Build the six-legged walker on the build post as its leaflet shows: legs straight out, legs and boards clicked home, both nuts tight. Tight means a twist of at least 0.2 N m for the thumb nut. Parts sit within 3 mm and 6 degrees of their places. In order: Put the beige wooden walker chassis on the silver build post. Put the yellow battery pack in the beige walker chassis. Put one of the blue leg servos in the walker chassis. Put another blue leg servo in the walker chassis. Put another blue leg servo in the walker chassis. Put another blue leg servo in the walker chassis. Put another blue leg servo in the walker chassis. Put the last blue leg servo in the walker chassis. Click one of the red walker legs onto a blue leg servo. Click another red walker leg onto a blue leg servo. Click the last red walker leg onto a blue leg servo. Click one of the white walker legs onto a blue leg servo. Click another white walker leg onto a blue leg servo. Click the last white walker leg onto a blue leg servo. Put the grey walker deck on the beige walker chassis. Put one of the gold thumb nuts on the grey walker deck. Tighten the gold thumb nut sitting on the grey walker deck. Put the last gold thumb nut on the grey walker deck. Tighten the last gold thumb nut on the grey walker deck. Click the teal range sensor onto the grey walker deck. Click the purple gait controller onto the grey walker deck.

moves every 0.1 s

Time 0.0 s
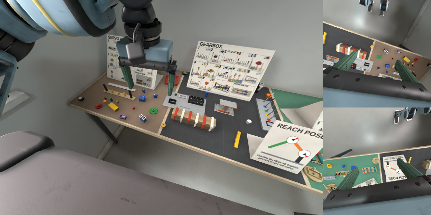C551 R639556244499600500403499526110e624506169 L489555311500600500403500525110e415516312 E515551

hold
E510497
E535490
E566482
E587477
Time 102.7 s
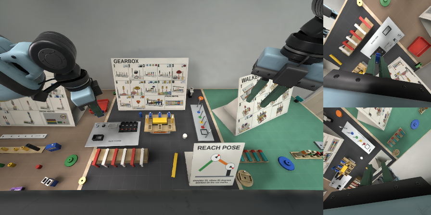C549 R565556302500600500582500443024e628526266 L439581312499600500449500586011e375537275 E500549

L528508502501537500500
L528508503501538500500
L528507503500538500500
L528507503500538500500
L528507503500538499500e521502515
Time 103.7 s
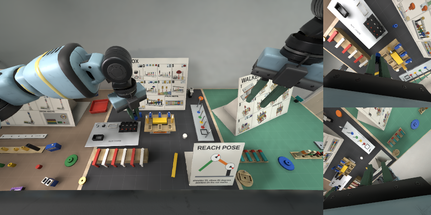C549 R565556302500600500582500443024e628526266 L470589315500600500580500560011e399542293 E500549

L527509503501536500500e523504510
L524515502501532500500
L518520502500526500500
L511526501500516500500
L505528501500507499500
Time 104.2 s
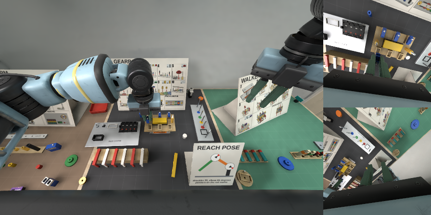C549 R565556302500600500582500443024e628527266 L483599317500600500600500505011e409547297 E500549

L502522500
L500513500
L500505500
L500502500
hold
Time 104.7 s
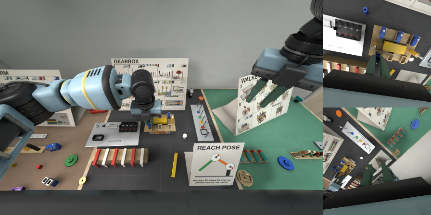C549 R565556302500600500582500443024e628527266 L483606317500600500600500503011e409551297 E500549

hold
L500502500500500501500
L499505499
L499509499
L499511500
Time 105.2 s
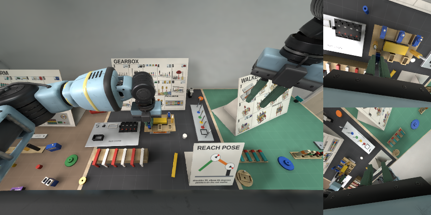C549 R565556302500600500582500443024e628527266 L483608316499600500600501503011e410552297 E500549

L500511500
L500510500
L500511500500500501500
L500506500
L500503500
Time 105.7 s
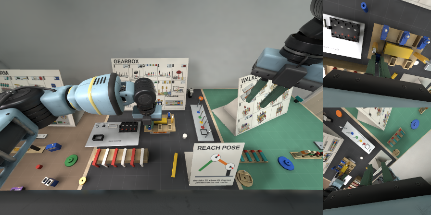C549 R565556302500600500582500443024e628527266 L483613316499600500600501503011e410554297 E500549

hold
hold
hold
L500502500500500500515
L500502500500500500513
hold
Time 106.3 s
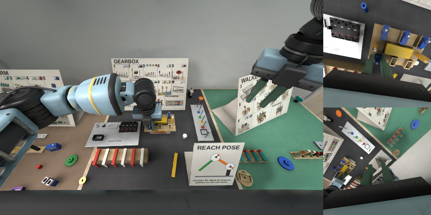C549 R565556302500600500582500443024e628527266 L483613316499600500600501503021e410555297 E500549

hold
L500497500
L500494500
L499486500e499489501
L499476500
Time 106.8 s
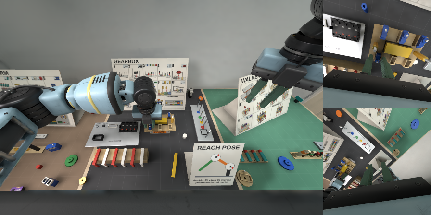C549 R565556302500600500582500443024e628527266 L483611316499600500600501503024e410553297 E500549

L495469499
L488467498500498500500
L477469498500496500500
L465476497500494500500
L458481496500493500500
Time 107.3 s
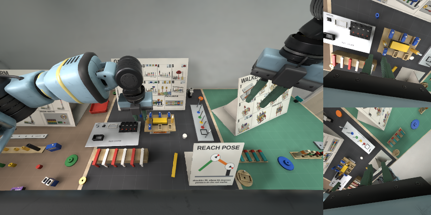C549 R565556302500600500582500443024e628527266 L476595316499600501600501507024e400545294 E500549

L454484496499493500500e461490479
L454484496499492500500e461490476
L454485496500492500500e463493474
L453485496500492500500e465495472
L453484496500492500500e467495470
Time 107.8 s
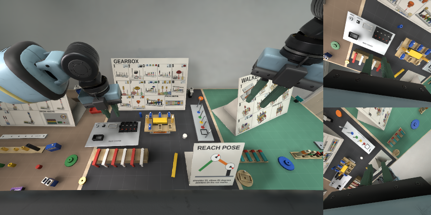C549 R565556302500600500582500443024e628526266 L448585313500600500597500523024e379540280 E500549

L454484496500492500500e470494469
L453485495499492500500e474495469
L455485496499493500500e476496469
L457486497500493500500e480497471
L465489497500494500500e485497476
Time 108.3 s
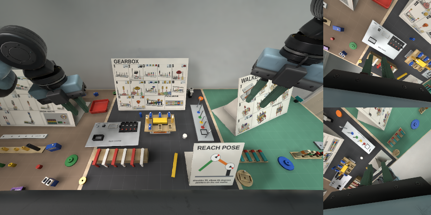C549 R565556302500600500582500443024e628527266 L423577311500600500593500537024e365538263 E500549

L476492498500496500500
L487495499500498501500
L495499500500499501500
hold
L500500500
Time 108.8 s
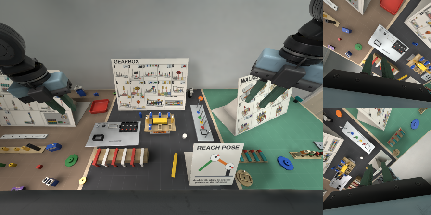C549 R565556302500600500582500443024e628527266 L415575310500600500591500541024e362538258 E500549

hold
hold
B500498500
B499495500
B498492500
B497490500
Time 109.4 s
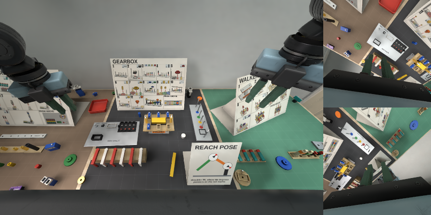C549 R565556302500600500582500443024e628527266 L416575310500600500591500541024e362538258 E500549

B497488500
B496486500
B496483500
B495481500
B495479500
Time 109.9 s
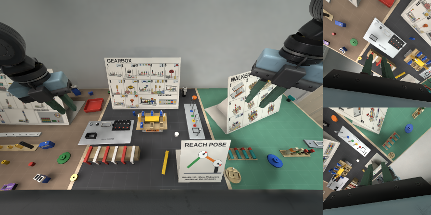C549 R565556302500600500582500443024e627527266 L416575310500600500591500541024e361538258 E500549

B494477500
B493475500
B493473500
B493472500
B492470500
